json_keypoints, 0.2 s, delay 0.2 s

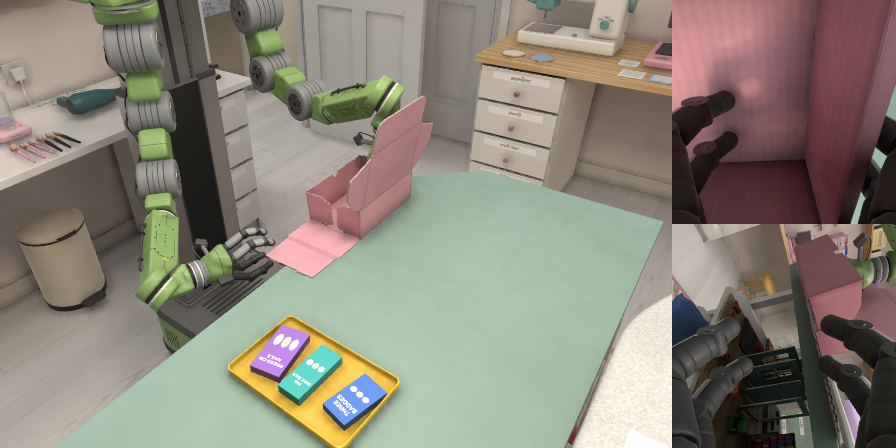R 450 -220 773, 30 95 -5, 23 -3 97, 60, tips 18 -41 147, 18 36 147, -18 36 147, -18 -35 147. L 578 97 820, 0 6 -100, 1 100 6, 74, tips 18 45 147, 18 -45 146, -18 -47 146, -18 45 146. Base. Camera 1199 -888 1517, -51 64 -57, 79 61 -3
{"right": {"points": [413.8, -334.5, 779.0, 440.5, -219.2, 734.3, 459.3, -221.2, 812.4], "thumb": [18.3, -40.6, 147.2], "index": [18.4, 35.8, 146.8], "middle": [-18.4, 36.0, 146.8], "ring": [-18.4, -34.9, 147.0]}, "left": {"points": [577.5, 90.0, 940.0, 578.4, 144.1, 823.0, 577.5, 49.8, 817.4], "thumb": [18.4, 45.3, 146.8], "index": [18.4, -45.2, 146.5], "middle": [-18.4, -46.6, 146.4], "ring": [-18.4, 44.9, 146.5]}, "base": [0.0, 0.0, 0.000]}

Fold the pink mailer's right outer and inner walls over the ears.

{"right": {"points": [433.2, -334.8, 743.8, 471.5, -223.7, 700.6, 473.3, -219.5, 771.6], "thumb": [18.3, -35.5, 147.1], "index": [18.4, 31.9, 146.7], "middle": [-18.4, 31.6, 146.7], "ring": [-18.4, -32.0, 146.4]}, "left": {"points": [577.0, 88.3, 933.6, 577.3, 147.4, 817.7, 576.4, 47.0, 810.2], "thumb": [18.4, 45.5, 146.8], "index": [18.4, -51.2, 146.8], "middle": [-18.4, -45.7, 146.7], "ring": [-18.4, 45.2, 146.5]}}
